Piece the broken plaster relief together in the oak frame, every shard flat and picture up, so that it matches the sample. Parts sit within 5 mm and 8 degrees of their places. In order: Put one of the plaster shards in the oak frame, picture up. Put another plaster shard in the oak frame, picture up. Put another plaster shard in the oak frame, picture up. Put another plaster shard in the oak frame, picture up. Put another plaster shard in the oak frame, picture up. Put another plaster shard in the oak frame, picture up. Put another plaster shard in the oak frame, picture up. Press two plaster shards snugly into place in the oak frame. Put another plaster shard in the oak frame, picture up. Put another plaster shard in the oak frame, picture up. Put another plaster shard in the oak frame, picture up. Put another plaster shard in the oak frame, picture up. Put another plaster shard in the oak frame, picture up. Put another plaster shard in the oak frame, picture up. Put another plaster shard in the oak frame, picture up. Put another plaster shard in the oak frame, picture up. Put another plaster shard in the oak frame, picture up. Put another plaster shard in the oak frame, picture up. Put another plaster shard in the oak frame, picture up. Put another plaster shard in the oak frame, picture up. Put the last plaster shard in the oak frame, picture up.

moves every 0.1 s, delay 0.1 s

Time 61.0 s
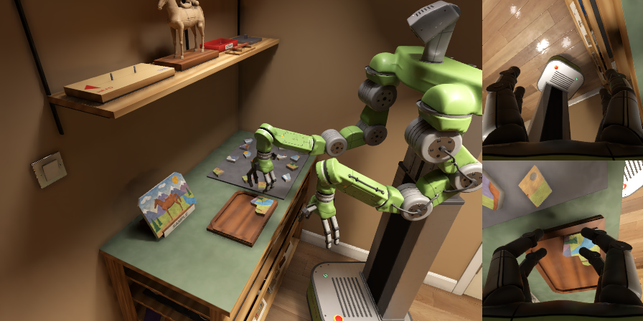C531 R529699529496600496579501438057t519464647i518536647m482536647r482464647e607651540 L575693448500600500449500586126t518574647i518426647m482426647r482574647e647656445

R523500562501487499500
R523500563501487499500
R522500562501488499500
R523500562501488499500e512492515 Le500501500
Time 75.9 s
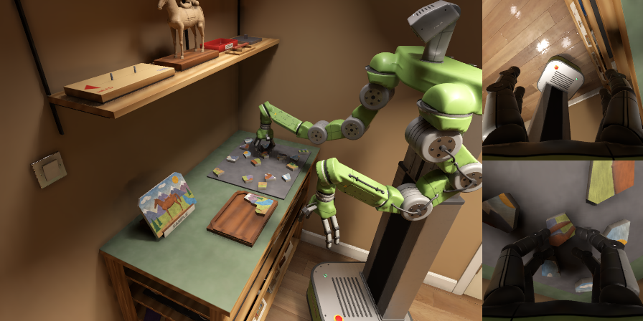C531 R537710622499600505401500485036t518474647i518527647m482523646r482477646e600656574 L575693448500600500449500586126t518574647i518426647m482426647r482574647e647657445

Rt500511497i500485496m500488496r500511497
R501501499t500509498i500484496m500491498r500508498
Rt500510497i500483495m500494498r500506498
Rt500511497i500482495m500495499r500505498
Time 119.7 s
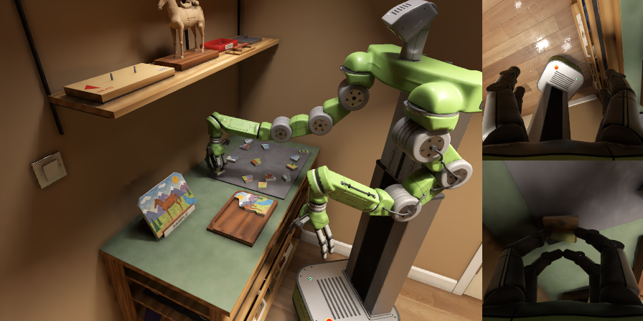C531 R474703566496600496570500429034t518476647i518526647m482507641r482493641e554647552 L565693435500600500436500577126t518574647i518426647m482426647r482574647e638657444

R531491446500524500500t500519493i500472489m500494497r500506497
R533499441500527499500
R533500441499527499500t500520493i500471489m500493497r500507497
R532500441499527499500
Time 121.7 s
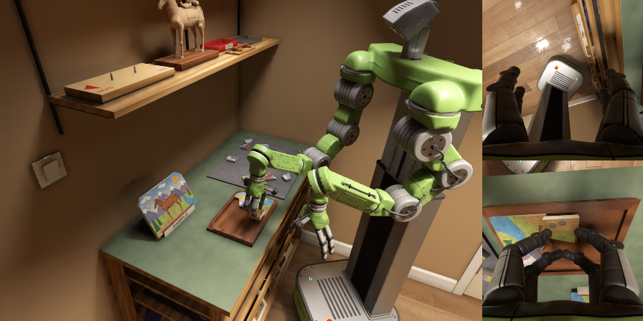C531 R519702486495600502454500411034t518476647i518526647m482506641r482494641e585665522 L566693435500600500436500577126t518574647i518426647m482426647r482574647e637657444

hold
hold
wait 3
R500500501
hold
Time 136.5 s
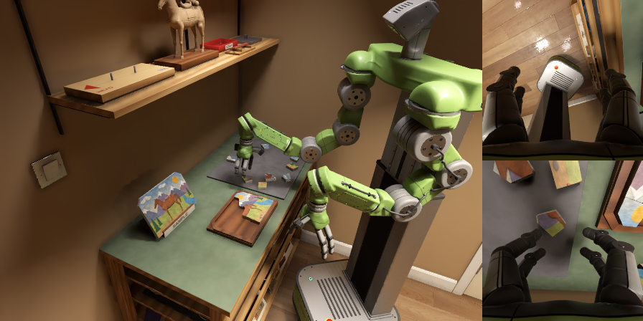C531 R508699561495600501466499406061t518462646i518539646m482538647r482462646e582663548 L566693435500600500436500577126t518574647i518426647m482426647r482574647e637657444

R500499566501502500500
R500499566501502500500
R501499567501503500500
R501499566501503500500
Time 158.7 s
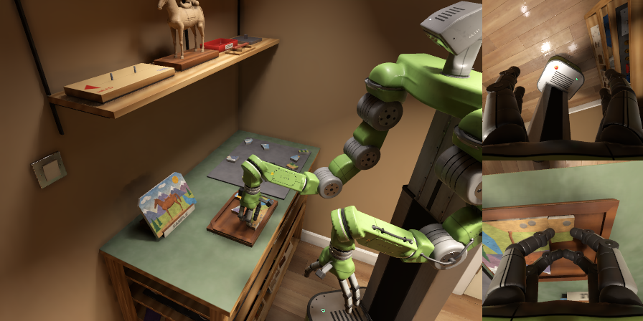C531 R514707476495600503452500412022t519481647i518519647m482506642r482494642e589669488 L572693389500600500437500578126t518574647i518426647m482426647r482574647e644657397

hold
hold
R502499501
Rt500510495i500482492m500499499r500501499
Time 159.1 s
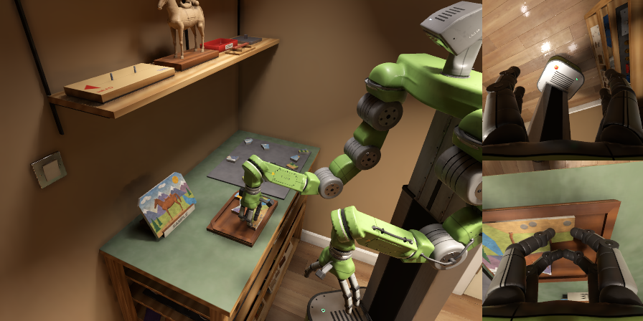C531 R514707476495600503452500412022t519481647i518520647m482506642r482494642e589669488 L572693389500600500437500578126t518574647i518426647m482426647r482574647e644657397

R502498501t500493499i500503498m500518504r500482504
R502497501t500481500i500517499m500532505r500468505
R501496501t500478500i500520499m500531504r500469504
R501494501t500484501i500519501
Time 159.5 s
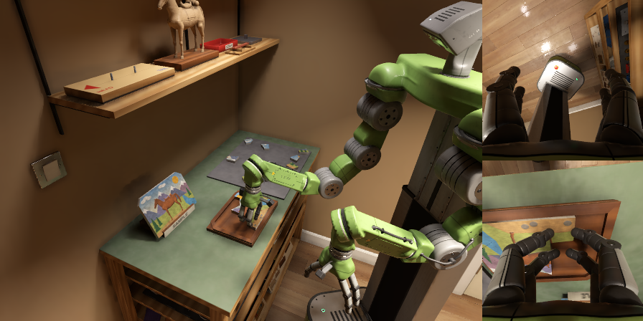C531 R514706476495600503452500412040t519471646i518527646m482525646r482475646e589669488 L572693389500600500437500578126t518574647i518426647m482426647r482574647e644657397

R501489503t500494500i500509500r500491500
R503485508500501500500i500502500
R507485525500502500500
R512488543500503500500
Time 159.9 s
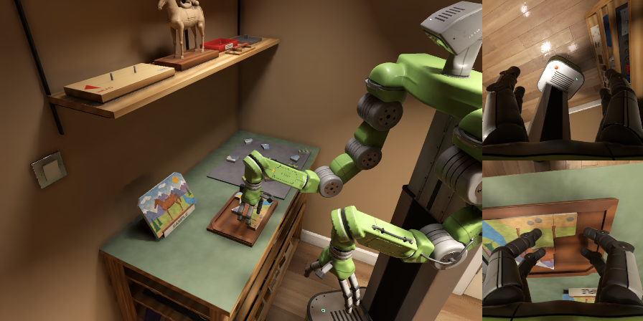C531 R515701479495600503452500412063t519461646i518540646m482539646r482461646e590667489 L572693389500600500437500578126t518574647i518426647m482426647r482574647e644657397

R516494556500504499500
R518498562500504499500
R518500564500504500500
R518500564501504500500
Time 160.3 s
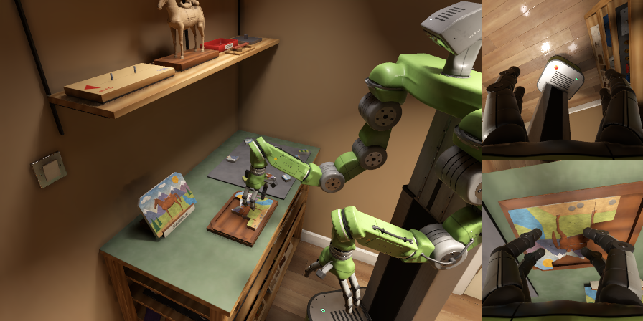C531 R521699503495600502447499415063t519461646i518539646m482539646r482461647e596667497 L572693389500600500437500578126t518574647i518426647m482426647r482574647e644657397

R519500564501504499500
R520500564501504499500
R524500562501504500500
R528499561501504500500
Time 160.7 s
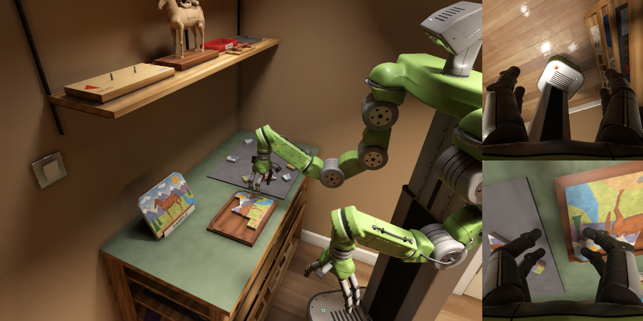C531 R529699530495600502442499418063t519461646i518539646m482539646r482461647e599666505 L572693389500600500437500578126t518574647i518426647m482426647r482574647e644657397

R532499559501505500500
R535500557501504499500
R536500556501504499500
R537499556501504500500
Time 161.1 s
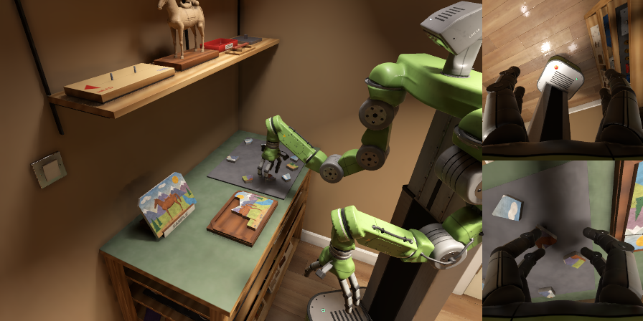C531 R542699556496600502437499422063t519461646i518539646m482539646r482461647e602665512 L572693389500600500437500578126t518574647i518426647m482426647r482574647e644657397

R537499555501504500500
R538500555501504499500
R538500556501504499500
R537499556501505500500
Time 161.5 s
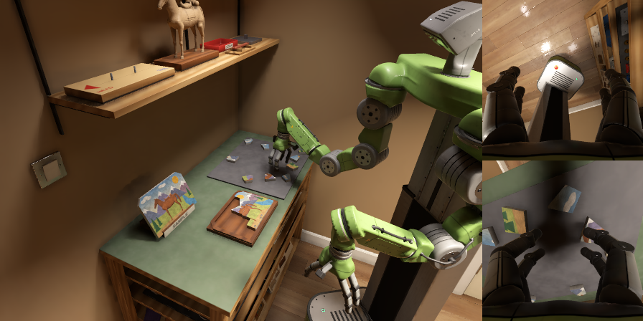C531 R558699579496600502433499426063t519461646i518539646m482539646r482461647e604663522 L572693389500600500437500578126t518574647i518426647m482426647r482574647e644657397

R537499555501505500500
R537499553501504500500
R533501548502503500500
R528504540502503500500
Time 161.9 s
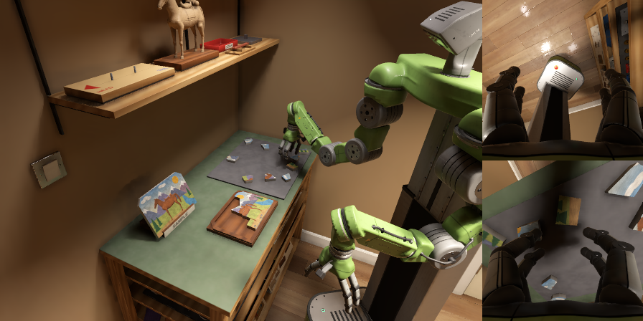C531 R573700603496600502428499430063t519461646i518539646m482539646r482461647e606660536 L572693389500600500437500578126t518574647i518426647m482426647r482574647e644657397

R519509527
R511514515501501499500
R504513506
R501508502501501500500
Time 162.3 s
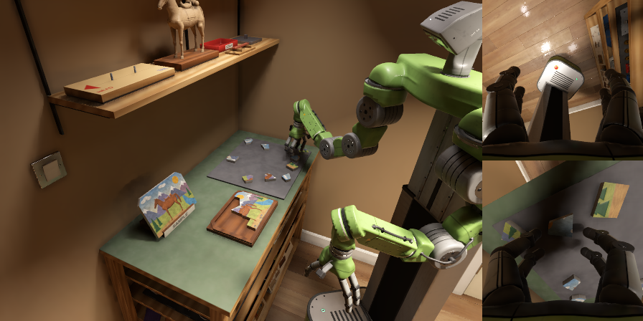C531 R580705613497600503427499432063t519461646i518539646m482539646r482461647e607659541 L572693389500600500437500578126t518574647i518426647m482426647r482574647e644657397

R500504500
R501502500
R501502499
hold
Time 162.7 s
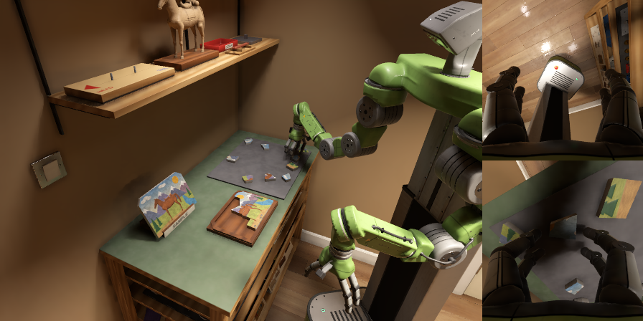C531 R580707614496600504426500432063t519461646i518539646m482539646r482461647e607660540 L572693389500600500437500578126t518574647i518426647m482426647r482574647e644657397

hold
hold
R500503499500499500500t500506500i500494500m500494500r500506500
R500507498t500511500i500489500m500489500r500511500
R500508498501499500500t500512500i500488500m500488500r500512500
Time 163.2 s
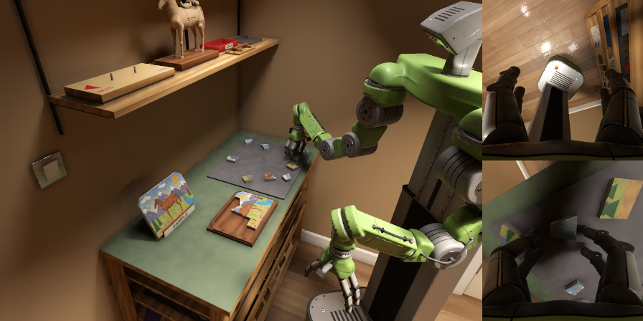C531 R579708613496600503427500432058t519463646i518537646m482537646r482463647e608660540 L572693389500600500437500578126t518574647i518426647m482426647r482574647e644657397

R500506499t500512500i500488500m500488500r500512500
Rt500512500i500488500m500488500r500512500
Rt500501500i500498500m500498500r500502500
Rt500507498i500489497m500491497r500509497
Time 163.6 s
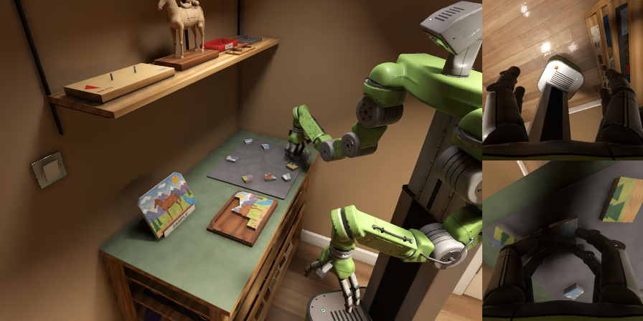C531 R579710613496600504427500431032t519477647i518526647m482522647r482477647e608661539 L572693389500600500437500578126t518574647i518426647m482426647r482574647e644657397

Rt500508498i500487497m500490497r500510497
Rt500509498i500486497m500488497r500512497
Rt500510497i500485496m500491498r500509498
Rt500511497i500484495m500494498r500506498
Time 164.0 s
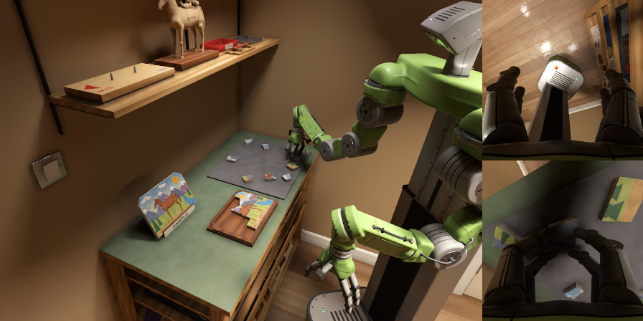C531 R579710613496600504427500431031t519477647i518524647m482513644r482487644e607661539 L572693389500600500437500578126t518574647i518426647m482426647r482574647e644657397

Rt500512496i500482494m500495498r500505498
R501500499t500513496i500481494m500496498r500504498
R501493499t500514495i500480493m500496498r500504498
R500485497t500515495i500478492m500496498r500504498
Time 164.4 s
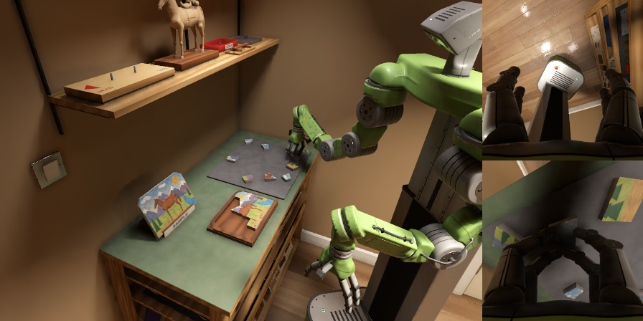C531 R579710613496600504427500431031t519477647i518524647m482507642r482493642e608660539 L572693389500600500437500578126t518574647i518426647m482426647r482574647e644657397

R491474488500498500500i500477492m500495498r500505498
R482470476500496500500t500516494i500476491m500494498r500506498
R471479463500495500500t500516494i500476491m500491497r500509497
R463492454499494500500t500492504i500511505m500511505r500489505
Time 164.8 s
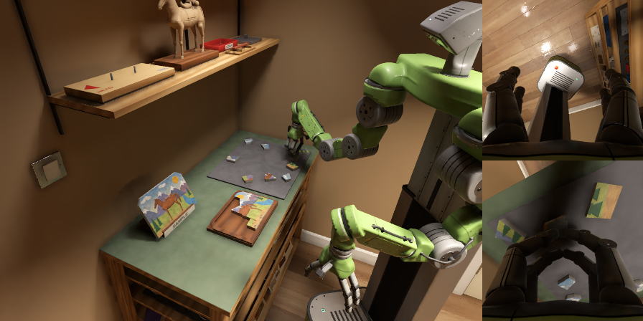C531 R574700607496600505430501429000t519491642i518504640m482506641r482494641e605660535 L572693389500600500437500578126t518574647i518426647m482426647r482574647e644657397

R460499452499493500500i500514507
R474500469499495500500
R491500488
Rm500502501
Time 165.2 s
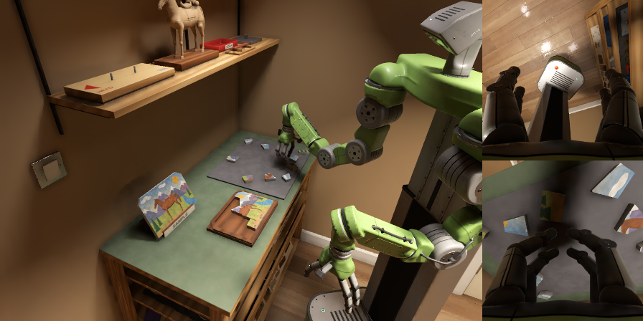C531 R561699591496600504435501424018t519483646i518516646m482516646r482484646e603662527 L572693389500600500437500578126t518574647i518426647m482426647r482574647e644657397

hold
R503499501500500500500t500496500i500504500m500505500r500495500
R506499505500501500500t500490500i500510500m500510500r500490500
R512499513500502500500t500485500i500515500m500515500r500485500
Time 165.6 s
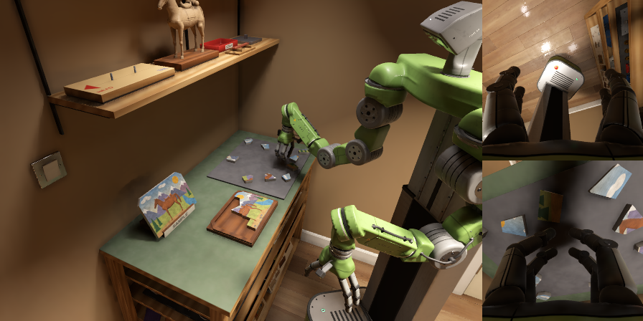C531 R562699592496600504435500424023t519480646i518519647m482519646r482481646e603662528 L572693389500600500437500578126t518574647i518426647m482426647r482574647e644657397

R522499526500503500500t500483500i500518500m500518500r500482500
R529500535500504500500t500487500i500514500m500514500r500486500
R531503536500504500500
R527506531500503500500
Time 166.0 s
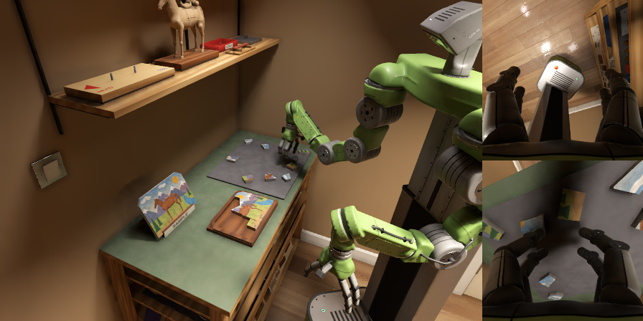C531 R571700604496600503432500427059t519462647i518537647m482537647r482463646e605659536 L572693389500600500437500578126t518574647i518426647m482426647r482574647e644657397

R518511520501503500500
R510513510
R505511503
R502507500
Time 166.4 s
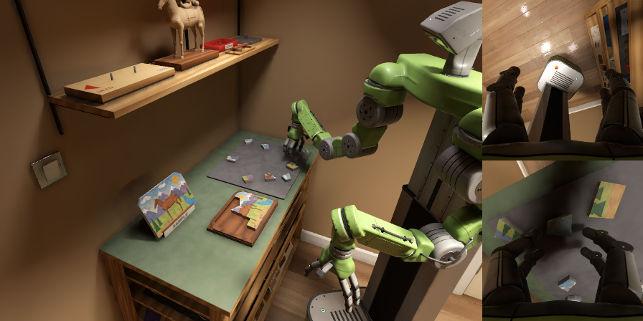C531 R577705612496600503429500429062t519461647i518539647m482539647r482461646e607659540 L572693389500600500437500578126t518574647i518426647m482426647r482574647e644657397

R500504499
R500502499
R501501499
R501501499
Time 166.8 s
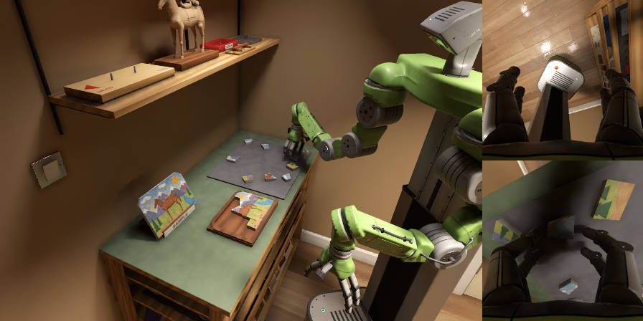C531 R577707612497600504429500429062t519461647i518539647m482539647r482461646e607660539 L572693389500600500437500578126t518574647i518426647m482426647r482574647e644657397

hold
hold
R502503500t500501500i500499500m500499500r500501500
R503507501500500501500t500507500i500493500m500493500r500507500
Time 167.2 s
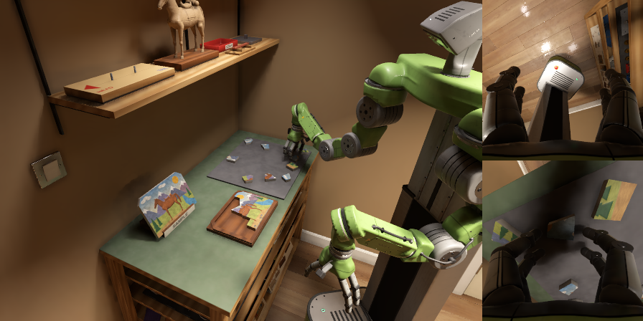C531 R577707612497600504429500429062t519461647i518539647m482539647r482461646e607660539 L572693389500600500437500578126t518574647i518426647m482426647r482574647e644657397

R503508501t500512500i500488500m500488500r500512500
R501506500t500512500i500488500m500488500r500512500
Rt500512500i500488500m500488500r500512500
Rt500512500i500488500m500488500r500512500
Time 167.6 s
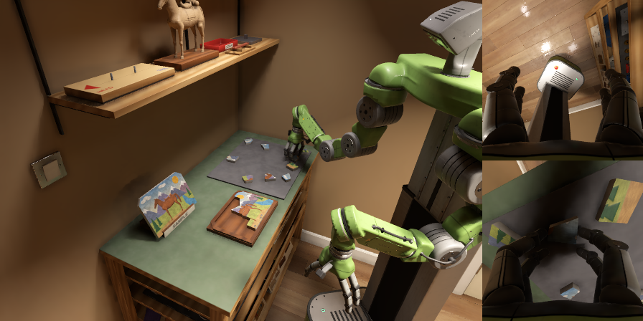C531 R578711612496600503429499429041t519472647i518529647m482528647r482472646e607661539 L572693389500600500437500578126t518574647i518426647m482426647r482574647e644657397

R501499499t500504499i500494498m500495499r500504499
Rt500508497i500487496m500490497r500509497
Rt500508497i500486496m500490497r500509497
Rt500510497i500485496m500490497r500510497
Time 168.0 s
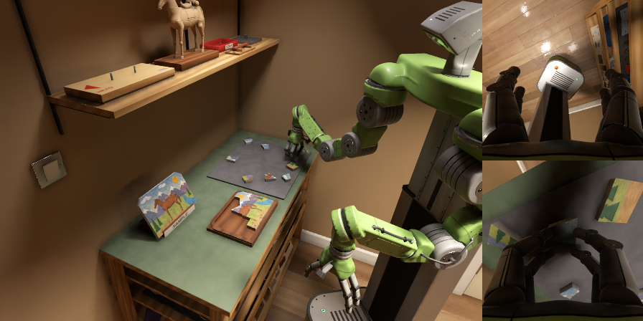C531 R578710612496600504429500429031t519477646i518524646m482518645r482482645e607661539 L572693389500600500437500578126t518574647i518426647m482426647r482574647e644657397

Ri500484496m500493498r500507498
Rt500511497i500482495m500495498r500505498
R501499499t500512496i500481494m500496498r500505498
R501493499t500513496i500480493m500496498
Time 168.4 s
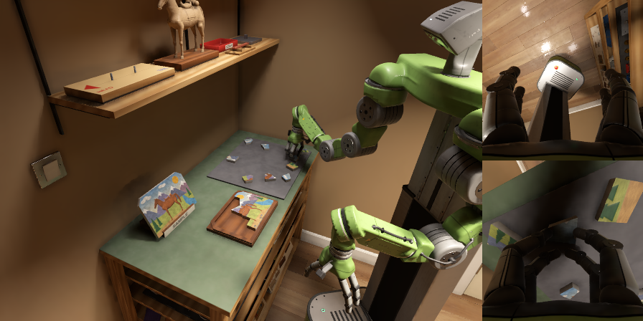C531 R578710612496600503429499429031t519477646i518524647m482509643r482490642e607661539 L572693389500600500437500578126t518574647i518426647m482426647r482574647e644657397

R499485497t500514495i500479492m500496498r500504498
R492474488500498500500t500515495i500477492m500496499r500504499
R483470477500497500500t500516494i500476491m500495498r500505498
R472479464500495500500
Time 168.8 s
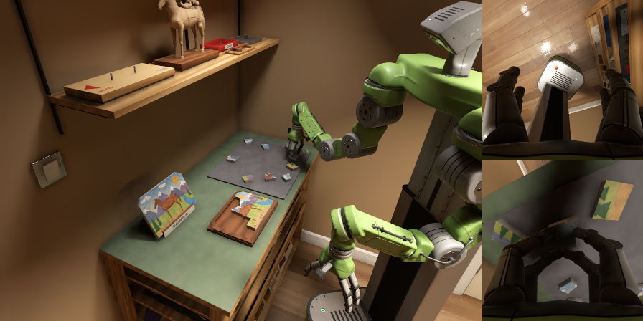C531 R576703609496600504430500428030t519477647i518524647m482506641r482493641e606660537 L572693390500600499437500578126t518574647i518426647m482426647r482574647e644657397

R463492455500494500500t500518494i500474490m500493497r500507497
R459499451499493500500t500519493i500472489m500492496r500508496
R459500450499493500500
R460499451499493500500t500520492i500471488m500491496r500509496
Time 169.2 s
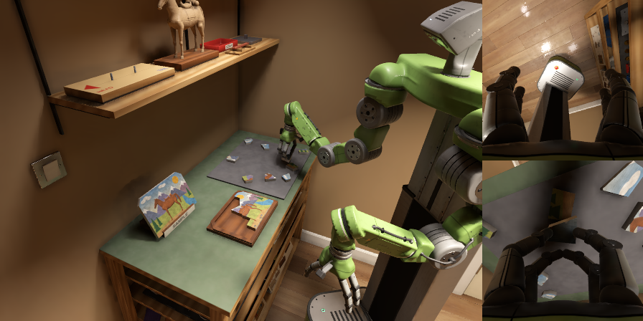C531 R560699591495600504437500422030t519478647i518524647m482506641r482494641e602663526 L572693389500600500437500578126t518574647i518426647m482426647r482574647e644657397

R460499451499493500500
R460499450499493500500
R461499450500493500500
R460499450500493501500
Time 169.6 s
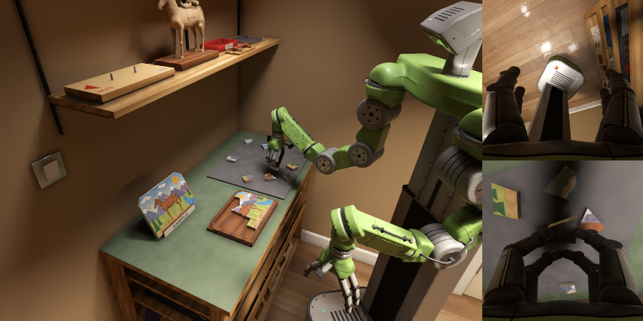C531 R543699570496600503445500416030t519478647i518524647m482506641r482494641e597664517 L572693389500600499437500578126t518574647i518426647m482426647r482574647e644657397

R460499450499493501500
R460499451499493501500
R461499451499493501500
R461499451499493500500
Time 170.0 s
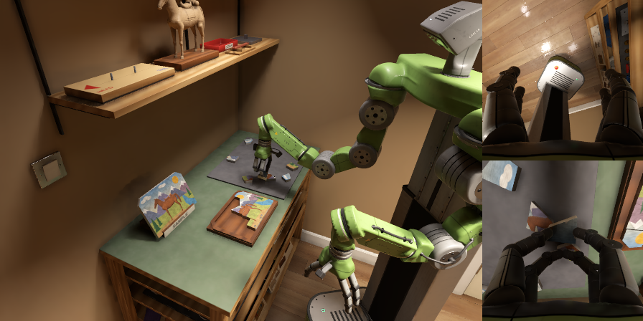C531 R526699549495600503454501411030t519478647i518524647m482506641r482494641e591664511 L572693389500600500437500578126t518574647i518426647m482426647r482574647e644657397

R461498451499493500500
R460498451500493501500
R461498452500493501500
R466499457499494501500
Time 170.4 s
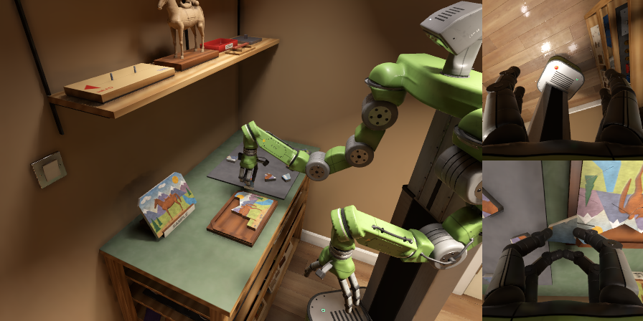C531 R508699527496600503463501407030t519478647i518524647m482506641r482494641e580661505 L572693389500600500437500578126t518574647i518426647m482426647r482574647e644657397

R471499464499495501500
R478499472500496501500
R485500480500497501500
R491502489
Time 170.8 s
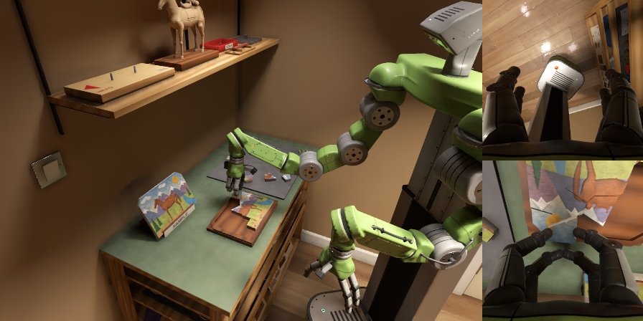C531 R497699513496600502470501405030t519478647i518524647m482506641r482494641e573658501 L572693389500600500437500578126t518574647i518426647m482426647r482574647e644657397

R496502495
R499502498
R500502499
R501502500500499501500
